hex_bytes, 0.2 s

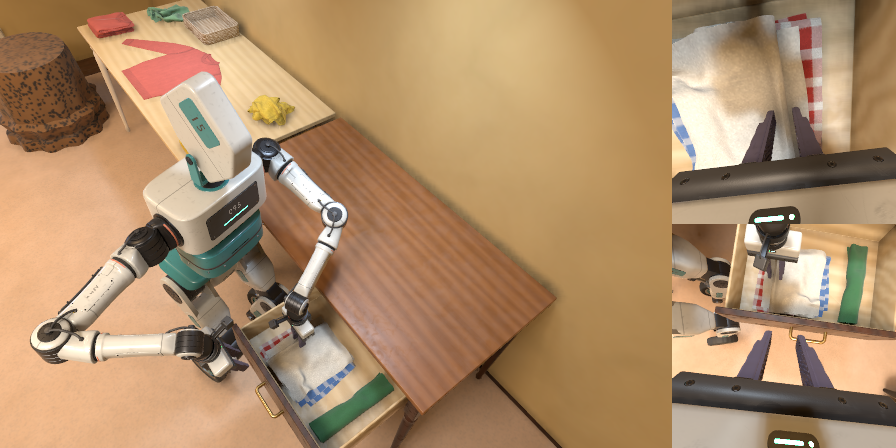R -236 1236 513, 29 93 23, 60 1 -80, 40. L -81 1484 694, 0 100 0, -60 0 80, 28. Base. Camera 2118, 3 77 64, 100 -3 0

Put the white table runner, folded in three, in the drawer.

800800800800800800AFC80080180F800800800C78800800800
